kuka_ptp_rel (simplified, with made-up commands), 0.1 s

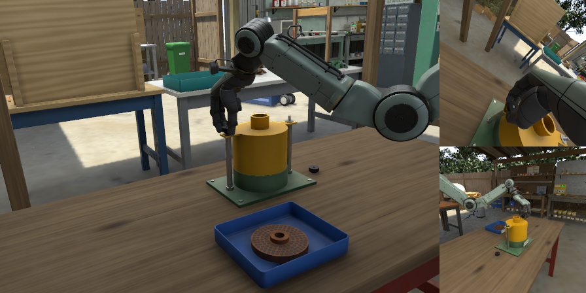R joints -14 44 79 -23 -93 34, 797 119 197, 0 1 -100, 89 -45 0, 21, tips 15 35 148, 31 71 150, 9 80 151, -13 49 73. Torso joints 625. Camera 218 864 459, 60 -74 -32, -79 -62 -4

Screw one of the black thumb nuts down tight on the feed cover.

PTP_REL {A1 -0.99, A2 1.79, A3 -3.57, A4 -3.32, A5 -2.27, A6 7.75}
GRIP(5.8)
SET_index({index_x 0.2, index_y 1.1, index_z 0.2})
SET_ring({ring_x 0.0, ring_y 0.6, ring_z -1.4})
